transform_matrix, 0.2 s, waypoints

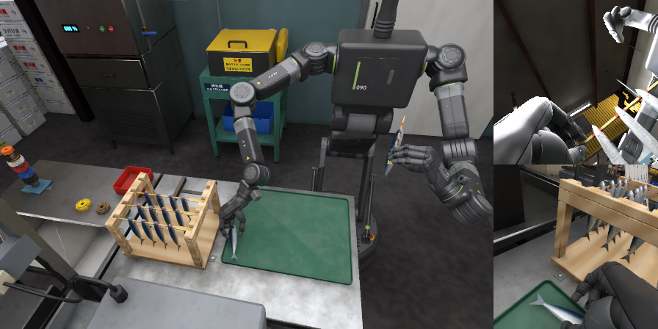R 611 -426 50, 39 15 -91, 36 -93 0, 16, tips 15 25 125, 16 68 125, 6 44 74, -10 40 66, -21 39 59. L 452 25 331, -38 -91 -18, 19 11 -97, 0, tips 16 -39 124, 23 -53 126, 4 -51 125, -12 -48 121, -27 -49 109. Base. Camera 1118 -204 876, -70 -21 -68, -23 97 -7
right matrix: 0.846 0.360 0.393 0.611 0.328 -0.933 0.150 -0.426 0.421 0.002 -0.907 0.050; gripper: 0.016; thumb: 0.015 0.025 0.125; index: 0.016 0.068 0.125; middle: 0.006 0.044 0.074; ring: -0.010 0.040 0.066; little: -0.021 0.039 0.059
left matrix: -0.905 0.194 -0.379 0.452 0.404 0.109 -0.908 0.025 -0.135 -0.975 -0.177 0.331; gripper: 0.000; thumb: 0.016 -0.039 0.124; index: 0.023 -0.053 0.126; middle: 0.004 -0.051 0.125; ring: -0.012 -0.048 0.121; little: -0.027 -0.049 0.109
base: 0.000 0.000 0.000

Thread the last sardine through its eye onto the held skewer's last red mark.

right matrix: 0.849 0.352 0.394 0.611 0.320 -0.936 0.147 -0.427 0.420 0.001 -0.907 0.048; index: 0.015 0.068 0.125
left matrix: -0.905 0.193 -0.379 0.452 0.404 0.109 -0.908 0.026 -0.134 -0.975 -0.176 0.331; thumb: 0.017 -0.062 0.114; index: 0.020 -0.040 0.121; middle: 0.004 -0.045 0.122; ring: -0.012 -0.044 0.119
